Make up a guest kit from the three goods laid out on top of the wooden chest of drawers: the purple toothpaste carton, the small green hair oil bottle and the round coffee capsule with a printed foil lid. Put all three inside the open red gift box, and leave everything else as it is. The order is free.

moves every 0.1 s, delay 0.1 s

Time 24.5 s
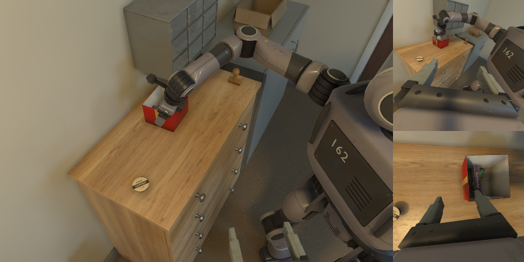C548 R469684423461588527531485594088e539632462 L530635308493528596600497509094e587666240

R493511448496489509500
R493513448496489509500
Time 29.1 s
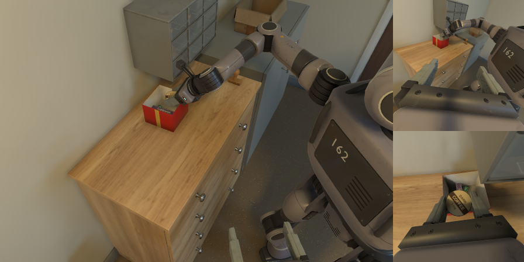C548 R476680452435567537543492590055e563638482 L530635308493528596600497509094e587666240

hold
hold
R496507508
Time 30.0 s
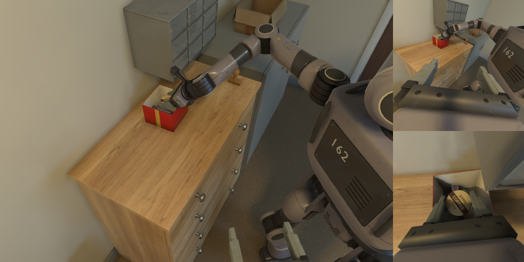C548 R469693459436567537543492590055e560639480 L530635308492528596600497509094e587666240

R495512502499500500510
R497507502499500500509
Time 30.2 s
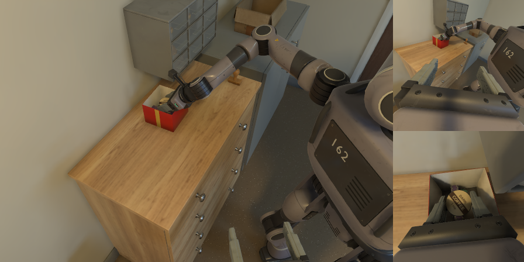C548 R467697459436567537543492590055e559640479 L530635308492528596600497509094e587666240

hold
hold
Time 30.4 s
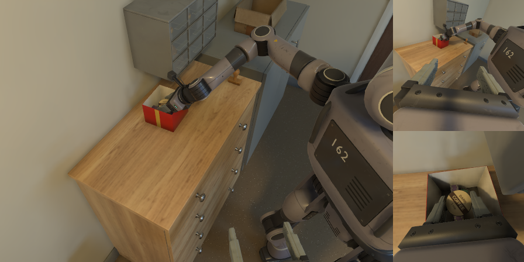C548 R467698460436567536543493590055e559640479 L530635308492528596600497509094e588666240

hold
R500500500
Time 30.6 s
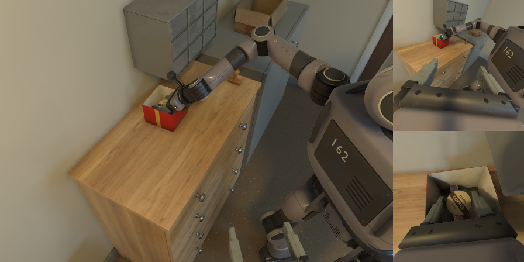C548 R467698460436567536543493590064e559640479 L530635308493528596600497509094e587666240

hold
hold
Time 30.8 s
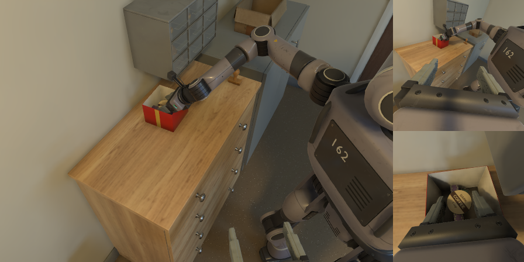C548 R467698460435567536543493590064e559640479 L530635308493528596600497509094e587666240

hold
R504491498
R510480495
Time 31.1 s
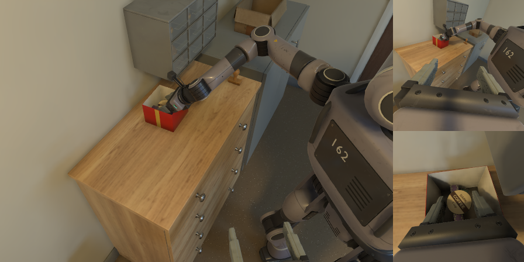C548 R468695459435567536543493590064e559640479 L530635308493528596600496509094e587666240

R516469491
R520464489500500500516
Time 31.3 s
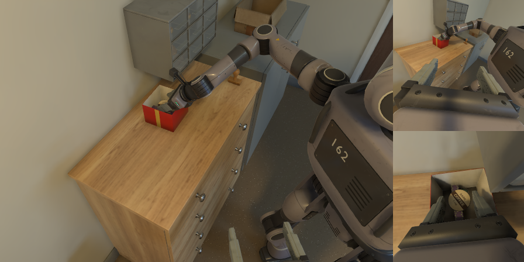C548 R472688457435567536543493590064e562639481 L530635308493528596600497509094e587666240

R523462486498500499500
R525462484496499498500
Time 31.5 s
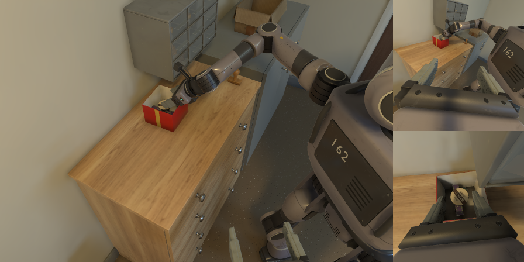C548 R475682455436568535543494590064e565638482 L530635308493528596600497509094e587666240

R526463483494499497500
R526467483494499497500
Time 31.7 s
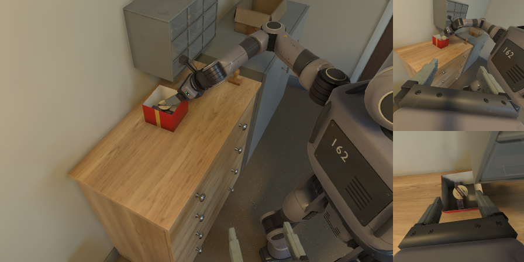C548 R483672450437571530541498591080e568638484 L530635308493528596600497509094e587666240

R521474485496499498500
R515481488
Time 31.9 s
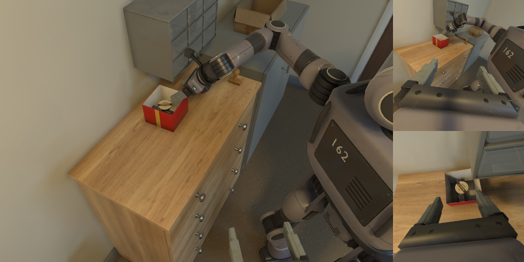C548 R486668448437572528541499591080e570637484 L530635308493528596600497509094e587666240

R508490494499500499500
R503497498
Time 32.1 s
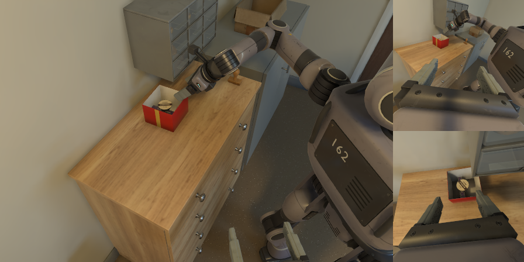C548 R488666446437573528541500591080e570637484 L530635308493528596600497509094e587666240

hold
hold
